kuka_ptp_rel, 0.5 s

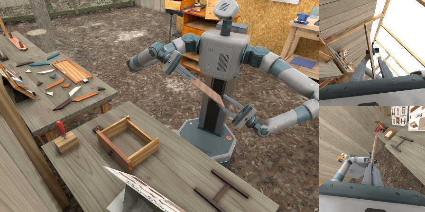R joints 71 39 -44 117 -76 61 48, 544 -6 360, 8 92 -39, 47 -38 -80, 5. L joints 78 63 -108 111 42 61 97, 525 164 270, 11 -88 47, -48 37 80, 45. Torso joints 661. Base. Camera 1430 322 911, -67 -40 -62, -51 86 0

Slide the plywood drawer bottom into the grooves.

R: GRIP(0.0)
L: PTP_REL {A1 -0.59, A2 -0.48, A3 0.24, A4 -0.36, A5 0.40, A6 0.58, A7 -0.52}
